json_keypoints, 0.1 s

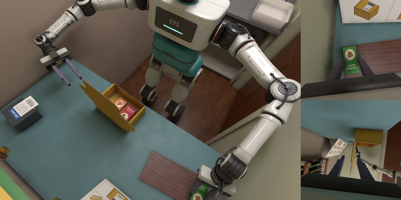R 562 -278 175, 20 96 -21, -98 21 1, 50. L 620 479 34, 37 5 -93, 15 -99 0, 53. Base. Camera 733 247 794, -42 -23 -88, -57 82 6
{"right": {"points": [537.7, -393.0, 200.3, 596.0, -285.5, 174.7, 528.0, -271.0, 175.2]}, "left": {"points": [575.3, 472.3, 145.6, 625.2, 442.8, 34.4, 614.0, 514.9, 34.2]}, "base": [0.0, 0.0, 0.000]}

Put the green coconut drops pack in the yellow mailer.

{"right": {"points": [537.5, -393.3, 200.4, 595.8, -285.8, 174.8, 527.8, -271.3, 175.3]}, "left": {"points": [567.1, 445.3, 168.2, 616.4, 416.0, 57.0, 606.4, 486.5, 56.8]}, "base": [0.1, -0.1, 0.000]}
